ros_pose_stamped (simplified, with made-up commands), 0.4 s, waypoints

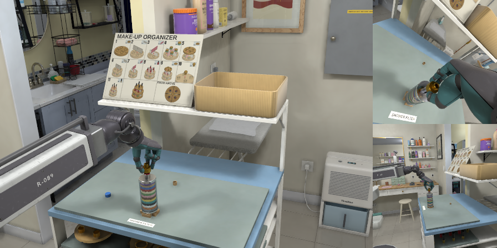R 666 -55 196, 0 1 -100, 99 -15 0, 22, tips 15 27 122, 24 64 123, 6 65 123, -8 28 64, -17 31 57. Base. Camera -277 -718 775, 83 44 -35, 46 -89 -4
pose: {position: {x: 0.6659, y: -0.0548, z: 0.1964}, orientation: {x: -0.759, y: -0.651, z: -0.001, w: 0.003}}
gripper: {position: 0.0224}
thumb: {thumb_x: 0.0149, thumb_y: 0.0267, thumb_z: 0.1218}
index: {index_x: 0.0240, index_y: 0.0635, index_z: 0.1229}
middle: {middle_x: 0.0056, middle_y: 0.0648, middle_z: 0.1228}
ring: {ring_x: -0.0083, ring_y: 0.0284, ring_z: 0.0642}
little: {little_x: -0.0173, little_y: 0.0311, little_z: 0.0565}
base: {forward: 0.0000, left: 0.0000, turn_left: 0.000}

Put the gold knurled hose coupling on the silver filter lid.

pose: {position: {x: 0.6671, y: -0.0546, z: 0.1940}, orientation: {x: -0.759, y: -0.651, z: -0.001, w: 0.002}}
gripper: {position: 0.0075}
thumb: {thumb_x: 0.0162, thumb_y: 0.0422, thumb_z: 0.1172}
index: {index_x: 0.0227, index_y: 0.0560, index_z: 0.1210}
middle: {middle_x: 0.0055, middle_y: 0.0579, middle_z: 0.1201}
ring: {ring_x: -0.0086, ring_y: 0.0285, ring_z: 0.0625}
little: {little_x: -0.0166, little_y: 0.0311, little_z: 0.0573}
